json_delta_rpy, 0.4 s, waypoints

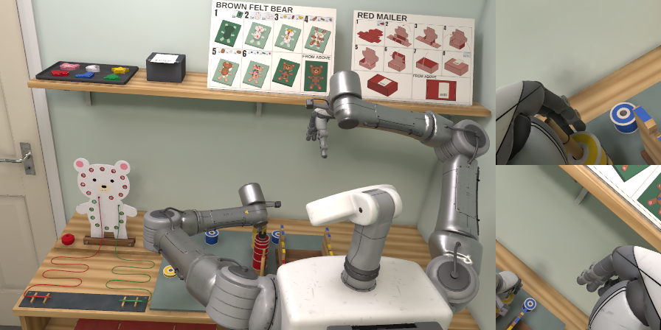R 555 -37 562, 0 0 -100, 100 0 0, 104, tips 9 -10 133, 25 112 135, 7 113 135, -11 113 131. L 732 71 139, -1 -16 -99, -99 12 -1, 61, tips 12 -11 134, 26 -89 135, 7 -89 136, -11 -45 63. Base. Camera -537 326 1058, 88 -13 -46, -11 -99 7

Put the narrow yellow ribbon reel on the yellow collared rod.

{"right": {"position": {"x": -0.1, "y": 0.0, "z": 0.0}}, "left": {"position": {"x": -0.2, "y": -0.2, "z": 17.2}, "grip": 0.61, "thumb": {"thumb_x": -0.2, "thumb_y": 0.7, "thumb_z": 0.0}, "index": {"index_x": 0.0, "index_y": -1.9, "index_z": 0.0}, "middle": {"middle_x": 0.0, "middle_y": -1.5, "middle_z": 0.0}, "ring": {"ring_x": 0.0, "ring_y": 1.4, "ring_z": 7.3}}, "base": {"forward": 0.0, "left": 0.2, "turn_left": 0.0}}
